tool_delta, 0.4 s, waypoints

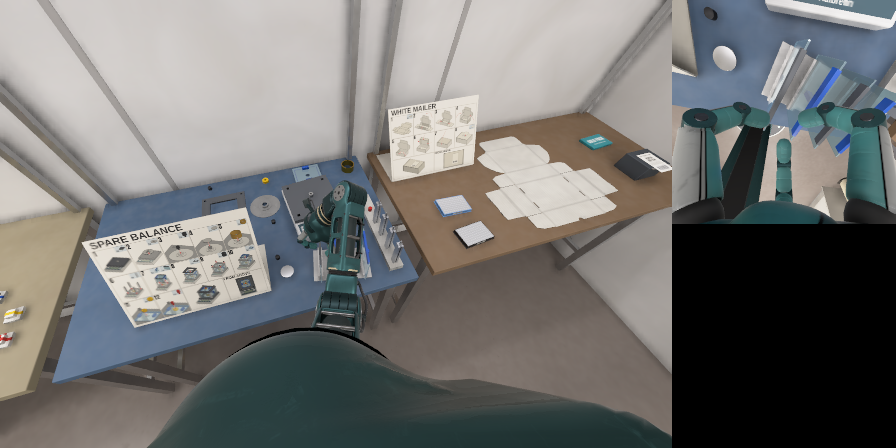R -39 688 417, 0 100 0, 100 0 0, 37, tips 0 -26 136, 23 13 137, -23 13 137. Base. Camera 840, 0 81 59, 100 0 0

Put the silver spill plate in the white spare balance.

R504499502500499500499t500500501i500500500m500500500 B592498475
